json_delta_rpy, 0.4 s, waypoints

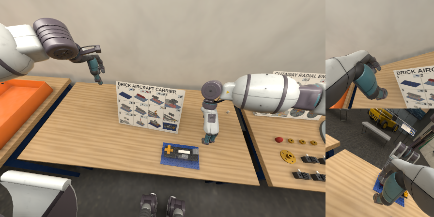R 432 -197 142, 4 -4 -100, -100 0 -4, 50, tips 22 24 153, 30 96 154, 6 94 154. L 588 386 350, 0 0 -100, -93 -36 0, 69, tips 21 -13 153, 30 -103 155, 6 -102 154. Base. Camera 150 9 734, 58 7 -81, 12 -99 0

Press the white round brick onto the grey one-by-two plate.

{"right": {"position": {"x": 63.9, "y": -54.0, "z": -4.3}, "rotation": {"roll": 0.4, "pitch": 0.3, "yaw": 2.4}, "grip": 0.20, "thumb": {"thumb_x": 0.0, "thumb_y": 12.9, "thumb_z": 0.0}, "index": {"index_x": 0.0, "index_y": -17.9, "index_z": 0.0}, "middle": {"middle_x": 0.0, "middle_y": -12.1, "middle_z": 0.1}}, "left": {"position": {"x": -0.1, "y": 0.0, "z": -0.3}, "grip": 0.57, "thumb": {"thumb_x": 0.2, "thumb_y": -0.3, "thumb_z": 0.0}, "middle": {"middle_x": 0.0, "middle_y": 0.2, "middle_z": 0.0}}, "base": {"forward": 0.1, "left": 0.1, "turn_left": 0.0}}
